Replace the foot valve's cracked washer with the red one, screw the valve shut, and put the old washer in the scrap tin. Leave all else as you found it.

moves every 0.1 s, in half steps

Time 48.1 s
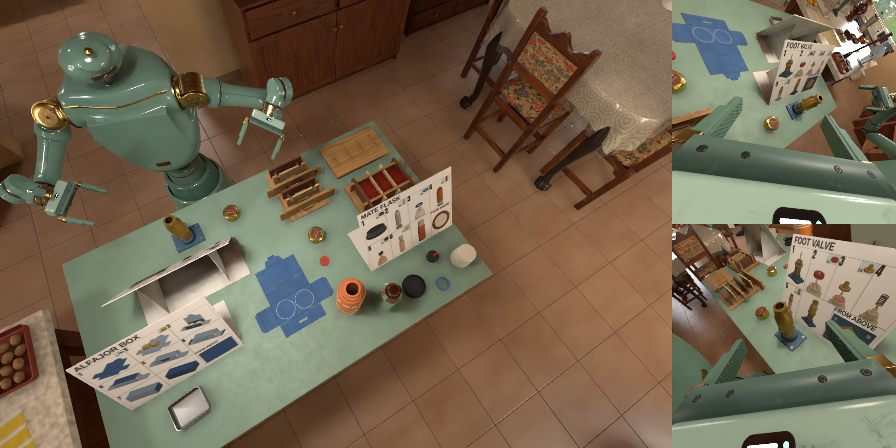C567 R302754370587548494492501400110e221784404 L432736418459554426411459519110e439763502

hold
R499494501e480482501 L499494501
R500478503e453448503 L500478503e500474511
R499460504e439416507 L499460504e501452517
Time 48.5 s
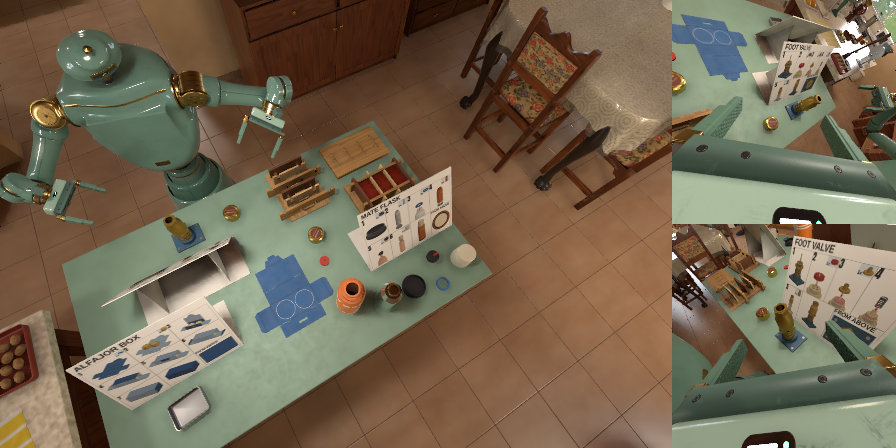C567 R302751370587548494492501400110e216779404 L432733418460554426411459519110e439761503

R497448503499500499500e442402506 L499448504499500499500e501440517
R499446501e454404506 L499448501e502442513
R500450500e465414506 L500452500e502446510
R499456499e472422507 L500456500e502448510
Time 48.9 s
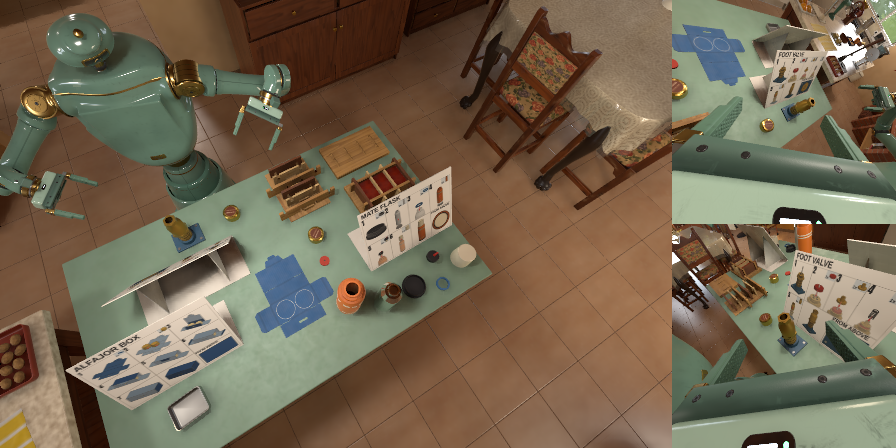C567 R302741370587548494492501400110e206760405 L432723419460554426411459519110e440749506

R499462499e473426508 L500462500e500452508
R500474500e476434514 L500474500e496462510
R500490500500500500500e482456511 L500490497501500501500e496478507
Re490480505
